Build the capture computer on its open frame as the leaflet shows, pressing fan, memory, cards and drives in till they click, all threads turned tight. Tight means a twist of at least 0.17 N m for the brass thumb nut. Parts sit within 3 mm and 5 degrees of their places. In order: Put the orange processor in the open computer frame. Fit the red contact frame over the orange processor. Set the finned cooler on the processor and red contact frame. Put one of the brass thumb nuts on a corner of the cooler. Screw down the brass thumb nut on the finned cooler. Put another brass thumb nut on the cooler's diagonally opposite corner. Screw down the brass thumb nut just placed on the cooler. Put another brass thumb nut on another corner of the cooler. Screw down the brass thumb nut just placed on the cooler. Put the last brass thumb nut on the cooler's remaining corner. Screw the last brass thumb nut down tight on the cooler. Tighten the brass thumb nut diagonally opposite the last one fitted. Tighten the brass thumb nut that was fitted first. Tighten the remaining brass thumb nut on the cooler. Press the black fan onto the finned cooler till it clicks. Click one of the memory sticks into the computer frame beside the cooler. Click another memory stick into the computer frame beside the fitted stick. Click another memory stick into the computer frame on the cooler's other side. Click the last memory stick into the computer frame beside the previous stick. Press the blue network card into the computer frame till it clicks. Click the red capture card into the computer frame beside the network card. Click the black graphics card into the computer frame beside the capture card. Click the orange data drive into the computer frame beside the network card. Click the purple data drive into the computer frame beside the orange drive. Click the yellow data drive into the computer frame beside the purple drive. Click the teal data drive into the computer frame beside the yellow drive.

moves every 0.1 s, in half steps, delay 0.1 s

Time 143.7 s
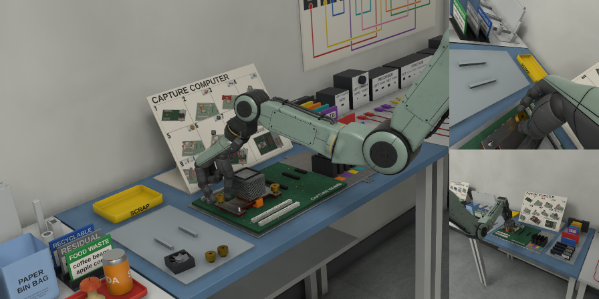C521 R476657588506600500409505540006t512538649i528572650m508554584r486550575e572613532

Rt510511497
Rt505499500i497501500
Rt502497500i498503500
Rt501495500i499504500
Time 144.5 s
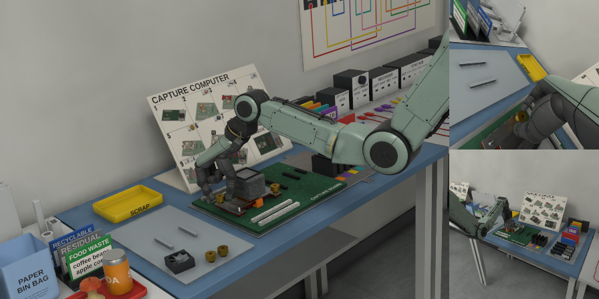C521 R476657588506600500409505540015t517532649i524578650m508554584r486550575e572613532

Rt491509499i508492499
Rt501510499i500490498
Rt508511499i494489497
Rt509510499i493489497
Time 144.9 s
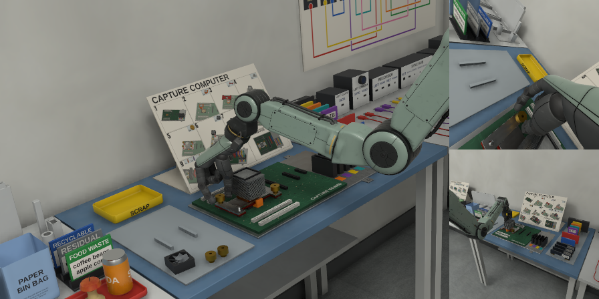C521 R476657588506600500409505540000t503542649i538568649m508554584r486550575e572613532

Rt510506500i495493498
Ri495493497
Rt511505499i495493497
Rt512506498i494493497
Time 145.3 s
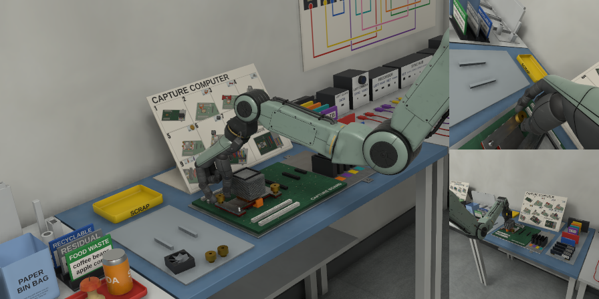C521 R476657588506600500409505540000t506543649i534568650m508554584r486550575e572613532

Rt513506497i493493496
Rt514508497i493492496
Rt513510497i493491496
Rt511511497i495490497
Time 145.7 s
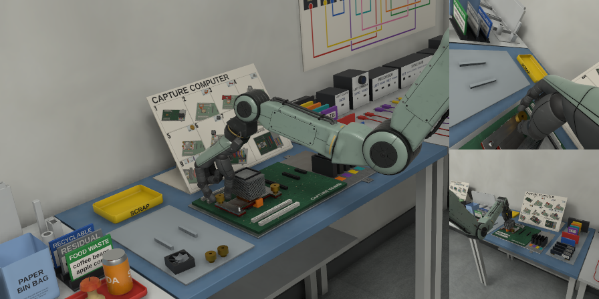C521 R476657588506600500409505540007t513537649i527573650m508554584r486550575e572613532

hold
Rt502498499i499502500
Rt500495500i500504500
Rt498495500
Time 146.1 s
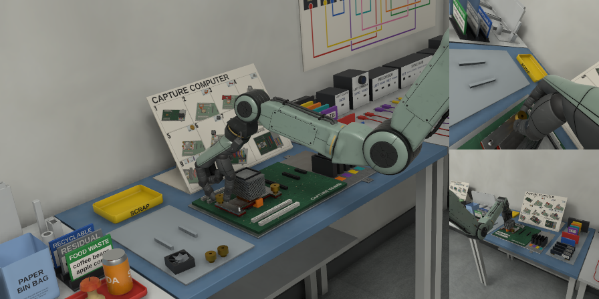C521 R476657588506600500409505540010t522536649i521575650m508554584r486550575e572613532

Rt492498500i506502500
Rt486503500i513498500
Rt483508500i516493500
Rt488509500i511491500
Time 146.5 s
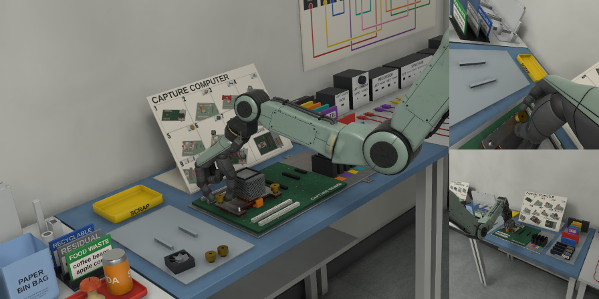C521 R476657588506600500409505540015t514532649i528578650m508554584r486550575e572613532

Rt497509500i503491499
Rt506511499i496490498
Rt509511499i493489497
Rt510506500i495493498
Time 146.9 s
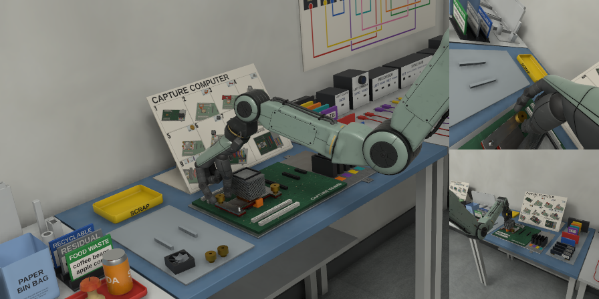C521 R476657588506600500409505540000t505543649i537567650m508554584r486550575e572613532

Rt509505499i495494497
Rt510505499i495494497
Rt511506498i494494497
Rt512507498i494493497
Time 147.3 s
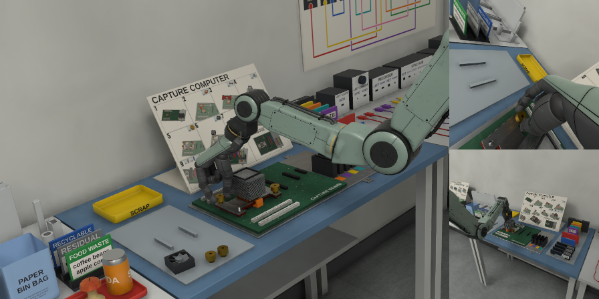C521 R476657588506600500409505540001t508541649i533568650m508554584r486550575e572613532

Rt512508497i493493496
Rt512509497i494492496
Rt511510497i495490497
Rt509511497
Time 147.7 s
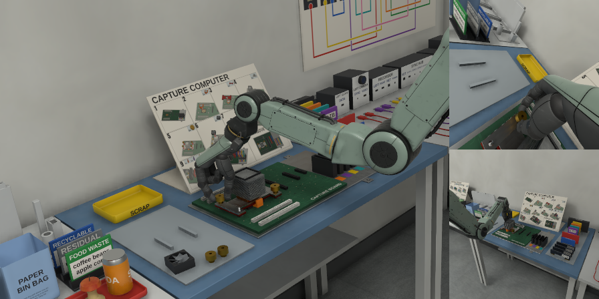C521 R476657588506600500409505540007t515537649i525573650m508554584r486550575e572613532

Rt504499500i497501500
Rt502496499i498504499
Rt501495499i499504499
Rt496497500i504503500
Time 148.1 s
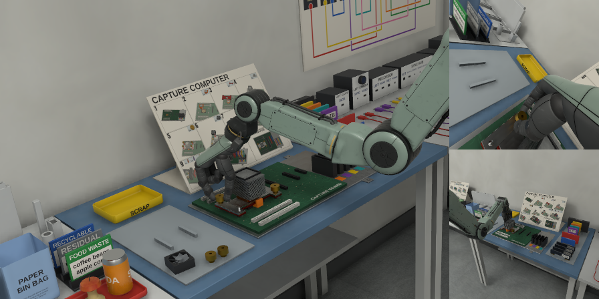C521 R476657588506600500409505540011t521535649i521576650m508554584r486550575e572613532

Rt489501500i511499500
Rt484506500i515495500
Rt485509500i514492500
Rt493509500i506492500
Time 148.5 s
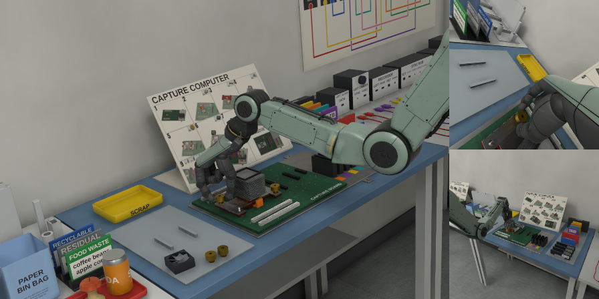C521 R476657588506600500409505540012t510534649i532576650m508554584r486550575e572613532

Rt502510500i498490499
Rt509511499i494488497
Rt510507500i494491498
Rt510506499i495493497
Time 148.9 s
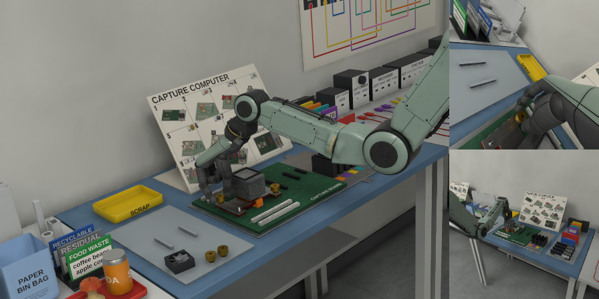C521 R476657588506600500409505540000t505543649i536567650m508554584r486550575e572613532

Ri495493497
Rt511506498i494493496
Rt512506498i493493496
Rt513507498i493493497
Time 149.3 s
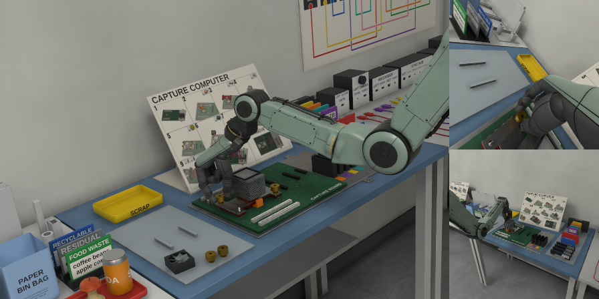C521 R476657588506600500409505540001t507541649i533569650m508554584r486550575e572613532

Rt513508497i493492496
R502500501t513510497i494491497
Rt511511497
Rt505500500i497500500
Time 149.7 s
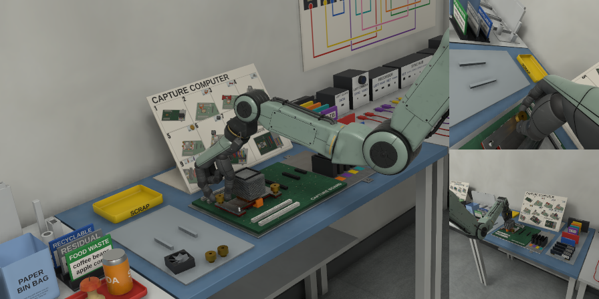C521 R476657588506600500409505540009t516536649i524574650m508554584r486550575e572613532

Rt502498500i499502500
Rt500496499i499504499
Rt498497499i501503499
Rt491499500i507501500
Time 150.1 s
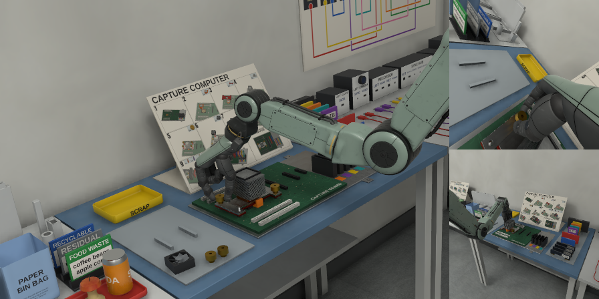C521 R476657588506600500409505540013t522534649i521577650m508554584r486550575e572613532

Rt485504500i514496500
Rt483508500i515492500
Rt490509500i510491500
Rt499509500i501491499
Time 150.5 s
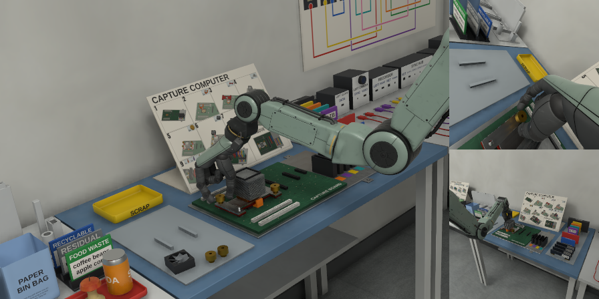C521 R476657588506600500409505540010t507536649i535574650m508554584r486550575e572613532

Rt507511499i495489498
Rt509511499i493489497
Rt510506500i495493498
Rt510505499
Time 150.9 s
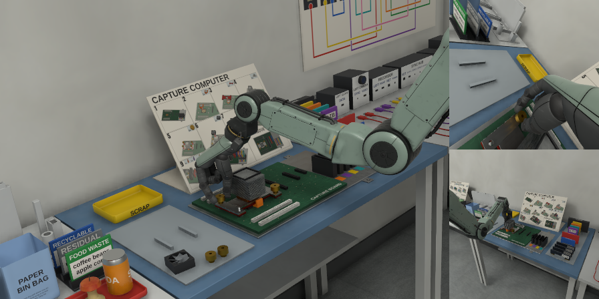C521 R476657588506600500409505540000t505544649i535567650m508554584r486550575e572613532

Rt511505499i495494497
Rt511506498i494494496
Rt512507497i493493496
Rt512508497i493492496
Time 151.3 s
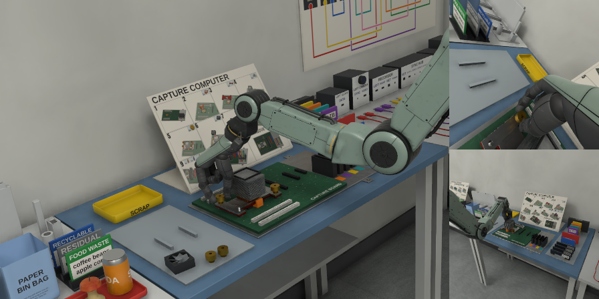C521 R476657588506600500409505540003t510540649i532570650m508554584r486550575e572613532

Rt511509497i493491497
Rt510510497i495490497
Rt509511497
Rt504498500i499502500
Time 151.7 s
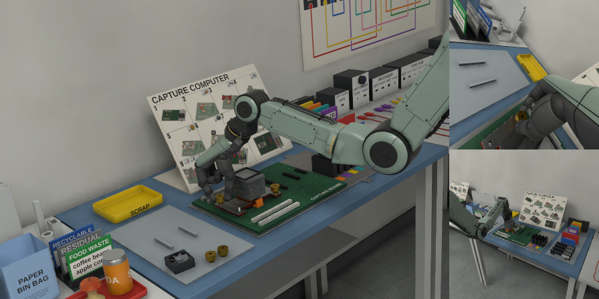C521 R476657588506600500409505540008t518537649i522574650m508554584r486550575e572613532

Rt502495500i499504500
Rt500495500i499505500
Rt494497500i504502500
Rt488502500i512498500
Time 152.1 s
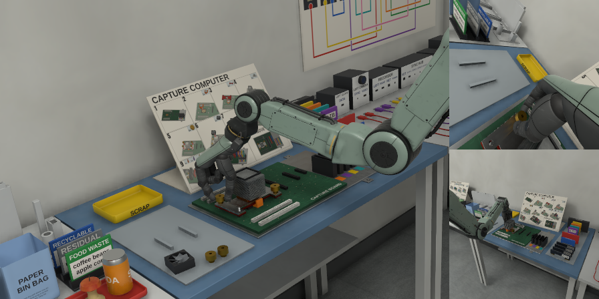C521 R476657588506600500409505540014t521533649i521577650m508554584r486550575e572613532

Rt484507500i516494500
Rt486509500i513492500
Rt495509499i505492499
Rt504511499i497490498
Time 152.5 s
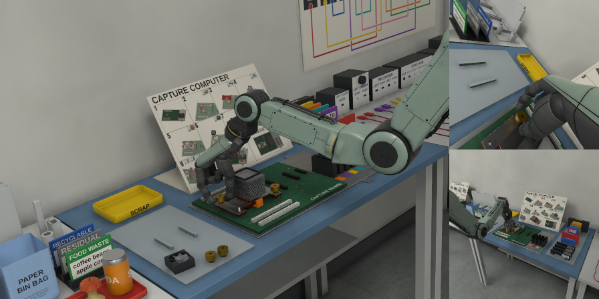C521 R476657588506600500409505540007t504537649i537573651m508554584r486550575e572613532

Rt509511499i493488497
Rt510506500i494492498
hold
Rt510506499i495493497
